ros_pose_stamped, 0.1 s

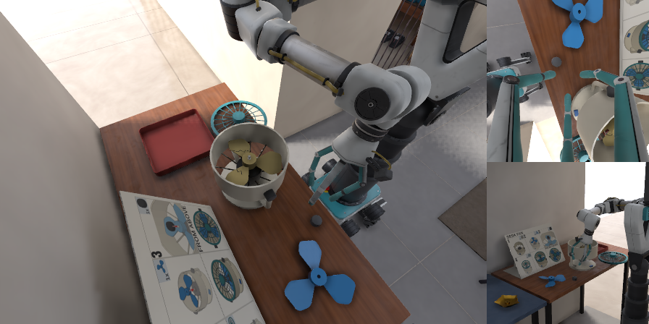R 397 57 882, 30 6 -95, 70 -69 17, 57, tips 0 -35 200, 30 18 199, -30 17 199. Camera 679 168 1414, -26 -47 -84, -86 51 -2
pose: {position: {x: 0.3965, y: 0.0567, z: 0.8822}, orientation: {x: 0.907, y: 0.392, z: 0.149, w: 0.031}}
gripper: {position: 0.0572}
thumb: {thumb_x: 0.0000, thumb_y: -0.0354, thumb_z: 0.1998}
index: {index_x: 0.0301, index_y: 0.0178, index_z: 0.1990}
middle: {middle_x: -0.0300, middle_y: 0.0172, middle_z: 0.1990}

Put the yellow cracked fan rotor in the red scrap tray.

pose: {position: {x: 0.3954, y: 0.0236, z: 0.9248}, orientation: {x: 0.917, y: 0.329, z: 0.222, w: 0.038}}
gripper: {position: 0.0570}
index: {index_x: 0.0304, index_y: 0.0178, index_z: 0.1990}
middle: {middle_x: -0.0303, middle_y: 0.0172, middle_z: 0.1990}
